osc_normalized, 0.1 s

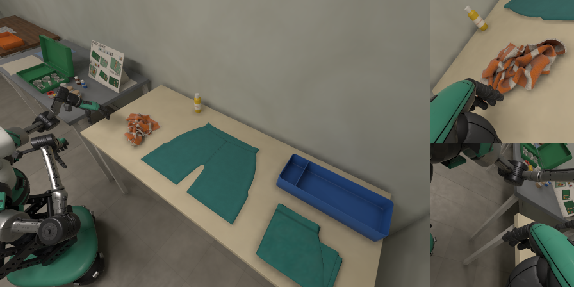R 370 -20 974, 0 0 -100, -8 100 0, 96, tips 15 -12 123, 21 106 124, 4 106 125, -13 107 122, -28 104 102. L 569 242 930, -1 0 -100, -99 11 1, 86, tips 15 2 126, 21 -99 126, 4 -100 126, -12 -101 122, -28 -100 105. Base. Camera 662 -925 1761, 36 57 -74, 85 -52 1

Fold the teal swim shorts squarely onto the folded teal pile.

[0.000, 0.000, 0.000, 0.000, 0.000, 0.000, -1.00, 0.000, 0.000, 0.000, 0.000, 0.000, 0.000, 0.000, 0.000, 0.000, 0.000, 0.000, 0.000, 0.000, 0.000, 0.000, 0.078, -0.051, 0.000, 0.000, 0.001, -0.071, -0.69, 0.000, -0.063, 0.008, 0.000, 0.028, 0.005, 0.000, 0.011, -0.002, 0.000, 0.012, 0.000, 0.000, 0.012, 0.008, 0.000, 0.000, 0.000]
